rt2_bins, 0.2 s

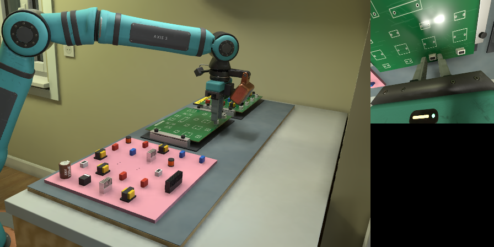R 745 376 63, 0 0 -100, 15 99 0, 27. Camera 975 -674 409, -29 90 -33, 95 32 5

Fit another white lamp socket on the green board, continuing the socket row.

0 126 110 129 128 128 128 193
